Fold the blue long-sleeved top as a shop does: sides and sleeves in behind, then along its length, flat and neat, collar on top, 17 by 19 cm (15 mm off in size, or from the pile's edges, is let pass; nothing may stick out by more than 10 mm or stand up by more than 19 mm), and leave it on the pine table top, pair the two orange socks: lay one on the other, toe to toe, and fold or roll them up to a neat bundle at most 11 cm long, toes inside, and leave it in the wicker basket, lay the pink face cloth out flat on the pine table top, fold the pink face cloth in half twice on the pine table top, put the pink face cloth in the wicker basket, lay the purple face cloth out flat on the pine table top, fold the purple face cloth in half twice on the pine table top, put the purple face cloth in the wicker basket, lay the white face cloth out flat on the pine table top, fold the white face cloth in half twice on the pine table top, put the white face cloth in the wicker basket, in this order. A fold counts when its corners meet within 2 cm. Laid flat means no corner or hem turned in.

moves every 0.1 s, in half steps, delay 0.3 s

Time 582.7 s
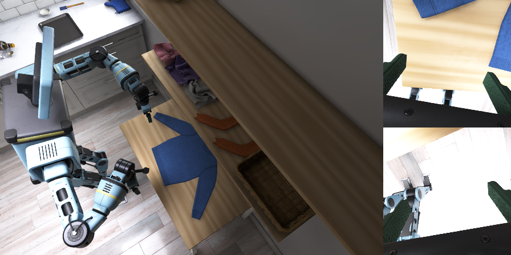C559 R415816356501600499539499408110e379760288 L423815463500600500539500408110e366746514

hold
B500499500
B501496500
B502492500
B503487500
B503483500
B504479500
B505476500
B506473500
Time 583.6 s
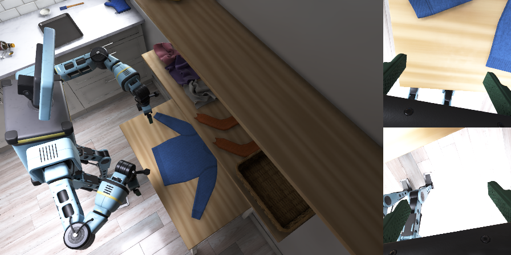C559 R417815353501600499539499408110e381760285 L425815460500600499539499408110e368746511

B506471500
B507468500
B507466500
B507464500
B507464500
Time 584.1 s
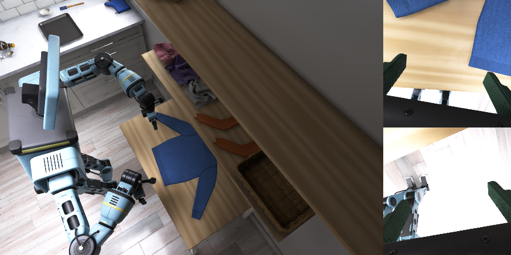C559 R425816342501600499539499408110e389760274 L433815449500600499539500408110e376746499

B508463500
B508463500
B508463500
B507464500
B507466500
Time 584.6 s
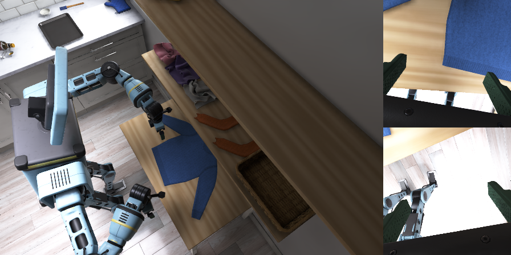C559 R437816325501600499539499408110e401760257 L444815432500600500539500408110e387746483

B507468500
B507469500
B506471500
B505474500
B504479500
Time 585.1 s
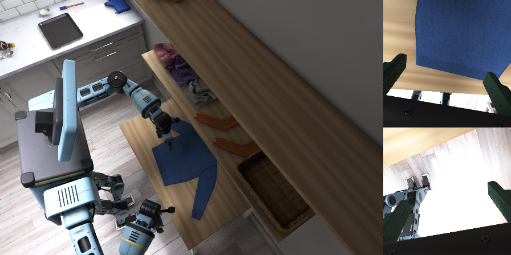C559 R448816309501600499539499408110e412760241 L456815415500600500539500408110e399746466

B504482500
B503486500
B502490500
B501494500
hold
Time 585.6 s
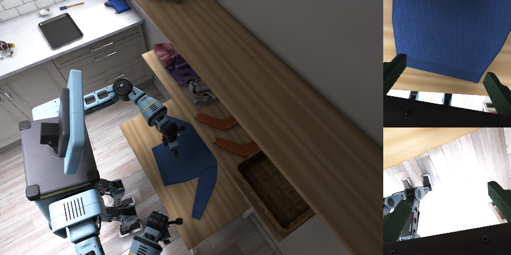C559 R456816297501600499539499408110e420760229 L463815404500600500539500408110e407746455

hold
hold
hold
hold
hold
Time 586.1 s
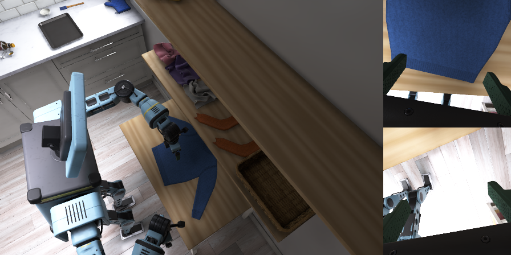C559 R458816295500600499539499408110e422760227 L465815402500600500539500408110e408746453

R503502500
R508504501502504499500e500510500
R515510504503506498500e498528501
R522516506506508498500e500534503
R530518508509510496500e500538507
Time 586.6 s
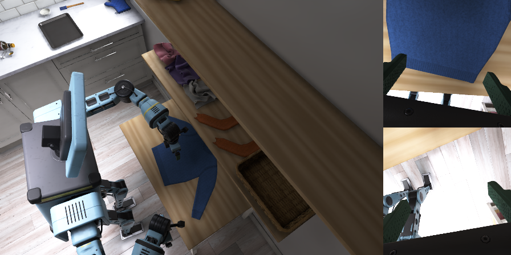C559 R458816295500600499539499408110e422759227 L465815402500600500539500408110e408746453

R534528512509512496500e503550510
R540530521508512494500e509558519
R547532530508512494500e514566527
R547536540511512495500e520566535
R548538552511510495500e526564543
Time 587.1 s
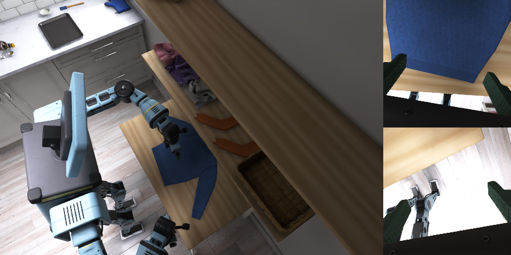C559 R465821297503600506531504405110e422770229 L465815402500600500539500408110e408746453

R550536562508506494500e534562554
R551530574505502494500e542556564
R548528586504500492500e547550572
R546520593503498490500e548540576
R542512598502494489500e549528581
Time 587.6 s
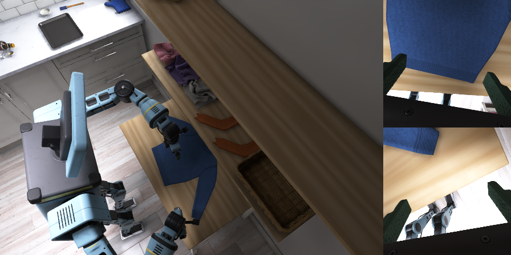C559 R478830309509599514522511403110e429788240 L465815402500600500539500408110e408746453

R539504601499492486500e550518582
R536496597497492485500e548508579
R532490591497492485500e544500577
R526484583497492485500e536494570
R520484572495492486500e530492562
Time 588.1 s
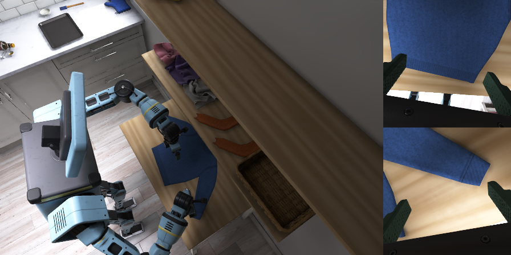C559 R489835332516597516526511404110e442797262 L465815402500600500539500408110e408746453

R518482561496494488500e526488553
R513484548497494490500e519488540
R509488533497496492500e513492528
R505494516499498496500
R502498506
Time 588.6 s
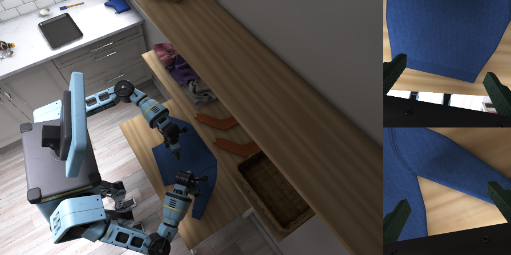C559 R497831357528595513534503406110e452796280 L465815402500600500539500408110e408746453

hold
hold
hold
R507506517502500496490 L500514527505502489490
R515512534502500493481 L500530554509502479481
R516516543501500492500 L503536565510502473500
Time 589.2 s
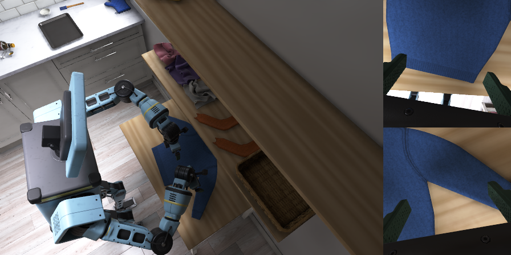C559 R498830362532594513536500407110e454795285 L465815402500600500539500408110e408746453

R518516541503500490490 L509534563512504472491
R520516537504500492500 L516532555510504473500
R519516536504500492490 L522534553510502473490
R519516536503500490500 L526536553509502479500
R520518537503500490491 L531536552507500482491
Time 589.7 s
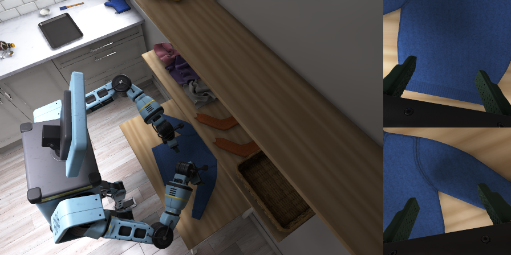C559 R501832369536592514536500407084e454797291 L466821413516599506538500407084e403747463

R520518537504500492500 L538536552507500485500
R520518535502500493491 L544538554507500485491
R519518533502500493500 L550536555507500485500
R519518533504500492490 L556536556507500485490
R520518535503500490500 L563538553505500484500
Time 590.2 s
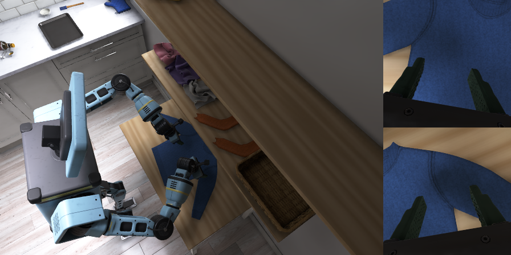C559 R507838380544588517536500407063e453798300 L474832429537592514536500407063e399752468

R518518531502500493500 L563536548505500486500
R511510519502500496500 L538520529504500492500
L514506509
hold
hold
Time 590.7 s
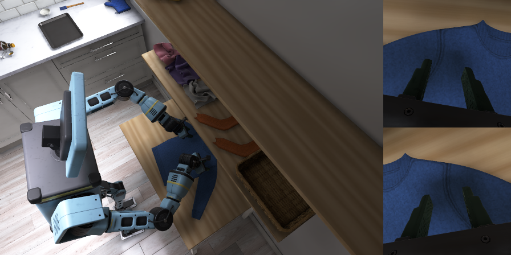C559 R513843389550585519536500407044e452799309 L490842444549585519536500407044e401762465

hold
hold
R521518509 L521516509
R543536518 L541534519
R546540519 L544540523
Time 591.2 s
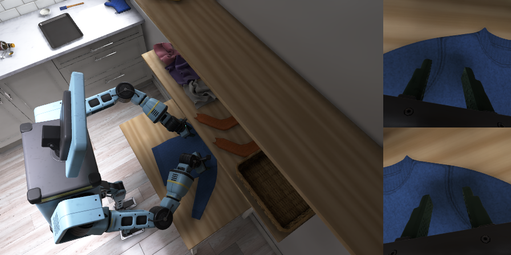C559 R513843390551584519536500407044e452799310 L492843445550584520536500407044e401763464

R538532515 L537532520
R524524510 L523524511
R512520506 L511520505
R505518504 L507518502
R503516500 L504518502
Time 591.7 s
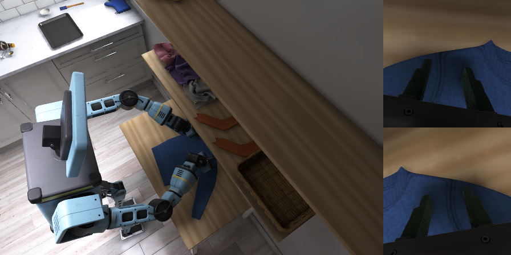C559 R522851393550584519536500407044e451798319 L500851450550584520537500407044e405771456

R502514499 L503512500
R500510500 L500508500
L500504500
L500502500
hold
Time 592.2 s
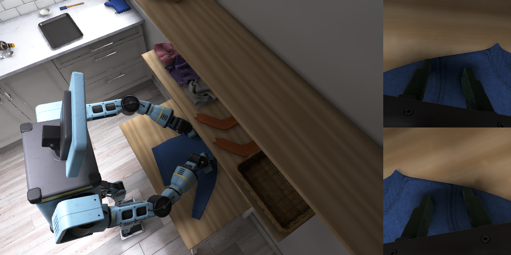C559 R524855394550584519536500407044e450798323 L502855451550584520536500407044e406775452

L500502500
hold
R503502500 L500504500
R503504500 L500506500
R500504500 L500506500500502500500
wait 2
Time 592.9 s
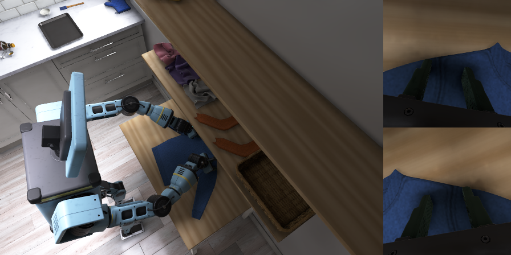C559 R524856394551584519536500407044e450798323 L502856451551584520536500407044e406776451

R502504499500500500500
R500504500500500500494 L500506500500500500494
R500504503 L500506497
R499504506500500500494 L502506496501500502493
R499504506 L502506493
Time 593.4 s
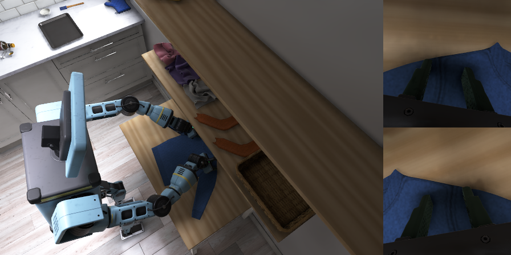C559 R524856394551584520536500407043e450798323 L502856451551584519536500407044e406776451

R499504506500500500494 L501506494498500501494
R498504507 L502506493
R499504506501500502493 L502506496501500502493
R499504506 L502506493
R499504506498500501494 L502506496500500500494
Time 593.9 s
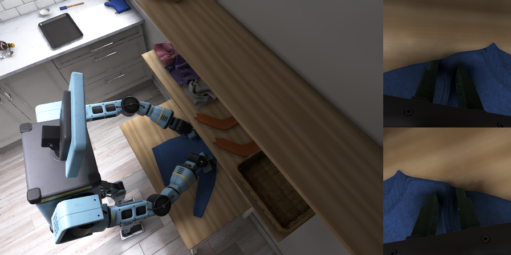C559 R524856396551584520536500407026e450798324 L503856449551584519536499407026e406776451

R499504508 L502506493
R499504508500500500495e502494506 L502506493500500500495
R498504507 L502506493
R500504503500500500495 L501506494500500503495
R498504507 L502506493
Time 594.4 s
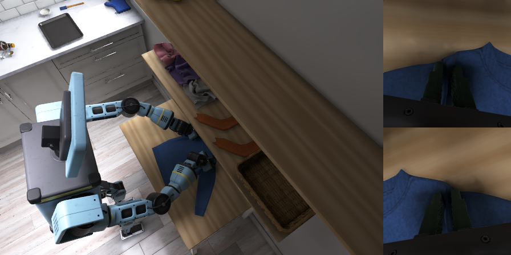C559 R523856397551584520536500407008e449798326 L503856448551584519536500407008e407776449

L502506493
L502506496500500500500
R501504502
hold
hold
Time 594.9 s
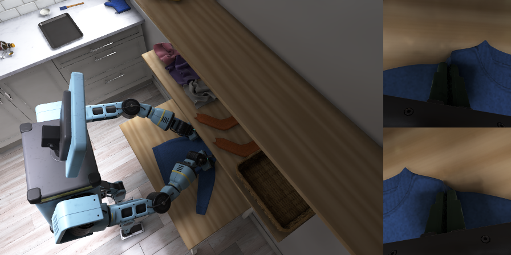C559 R522856398551584520536500407003e449797326 L504856446551584520536500407003e407777448

R494490499 L495492496
R490476497 L489478495
R486464495 L486464495
R481460494 L481460491499500498500
R476458490500500497500 L476458490500500497500e490452537
R472454488504500495500 L470454490502500496500
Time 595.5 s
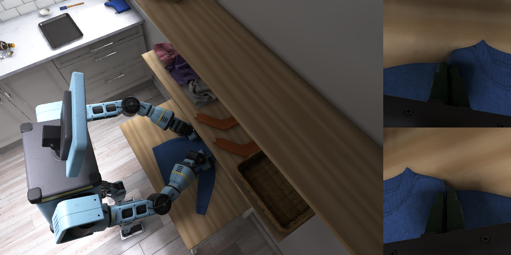C559 R522854398551584520536500407003e450797324 L503854446551584520536500407003e407774450

R465450486502500493500 L465450486502500493500
R462446485502500493500 L463446483502500493500
R462444485502500493500e507494462 L462444485501500494500
R464442484502500493500 L462442485501498494500
R464438484502500493500 L461438484502498493500
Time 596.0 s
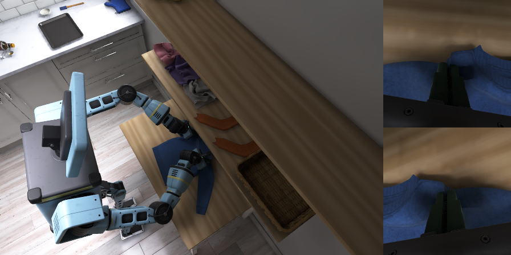C559 R514841395554581521536500407003e452799314 L496841443555581521536500407003e404761461

R461436484502498493500 L458436483504498492500
R459432485502498493500 L458432483504498492500
R459432485502500493500 L458430483502498493500
R461432484502500493500e511484485 L458432483502500493500
R461432484501498492500e512482486 L458434483502500493500
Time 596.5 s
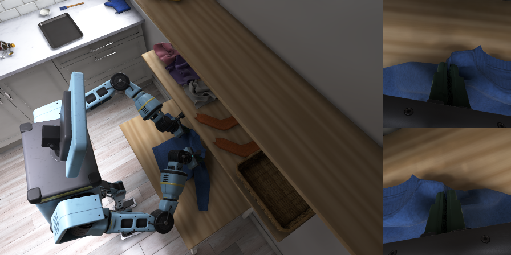C559 R503824391560577524537500407003e454797304 L485824438560577524537500407003e397749470

R459434485503498490500e510484490 L458436483502498493500
R459434485504500492500 L457434482504498492500
R458434483502500493500 L454436481504498492500
R457434485502498493500 L454436481502498493500
R457438485502498493500 L455438483502498493500e481458501
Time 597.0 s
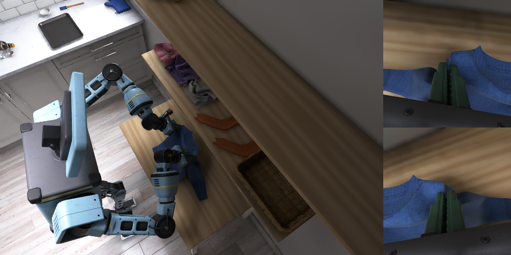C559 R492805387565571527538500408003e456794300 L473805434565571526537500407003e391738475

R459440485501500492500 L458440483504498492500
R461444487503500490500 L461444484502498493500
R465448489502500493500e510474510 L463450487502498493500
R467452489501500494500e518456504 L466452490502500493500
R467456489502500496500e523442498 L467454489502500496500
